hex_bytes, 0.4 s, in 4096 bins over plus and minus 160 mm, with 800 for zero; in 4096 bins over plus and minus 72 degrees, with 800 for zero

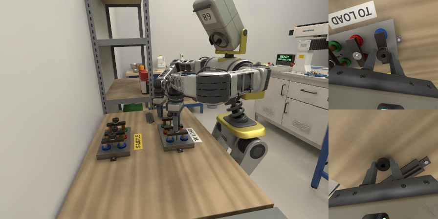R -43 421 1094, 0 100 0, -35 0 -94, 33. L 43 341 729, 0 100 0, -29 0 -96, 33. Base. Camera 440, -1 33 94, 100 4 0

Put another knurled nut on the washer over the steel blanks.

800800800800800800C9C7FD7F5803800801BDEC99800800800
